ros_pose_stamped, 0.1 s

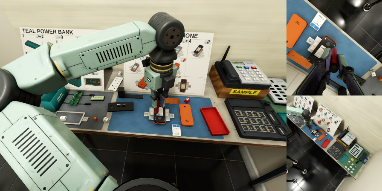R 577 -24 947, 0 0 -100, -61 79 0, 12. Base. Head 4 45. Camera 237 5 1319, 70 5 -71, 6 -100 0
pose: {position: {x: 0.5767, y: -0.0239, z: 0.9474}, orientation: {x: 0.321, y: -0.947, z: 0.001, w: 0.000}}
gripper: {position: 0.0124}
base: {forward: 0.0000, left: 0.0000, turn_left: 0.000}
head: {pan: 0.065, tilt: 0.789}

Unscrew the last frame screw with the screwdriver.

pose: {position: {x: 0.5766, y: -0.0229, z: 0.9474}, orientation: {x: 0.065, y: -0.998, z: 0.001, w: 0.000}}
gripper: {position: 0.0000}
base: {forward: -0.0001, left: -0.0002, turn_left: 0.000}
head: {pan: 0.062, tilt: 0.789}
